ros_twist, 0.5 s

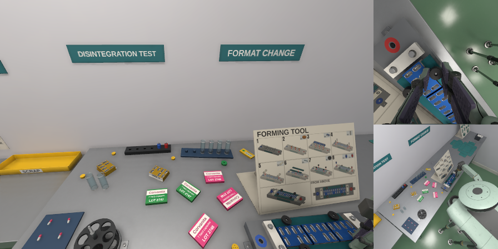R 515 -426 64, 0 0 -100, -91 42 0, 24. Base. Camera 245 15 540, 86 14 -49, 16 -99 0

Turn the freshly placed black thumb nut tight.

twist: {linear: {x: 0.001, y: 0.001, z: 0.000}, angular: {x: 0.01, y: 0.00, z: 0.00}}
gripper: {position: 0.039}
cmd_vel: {linear: {x: 0.000, y: 0.000}, angular: {z: 0.000}}
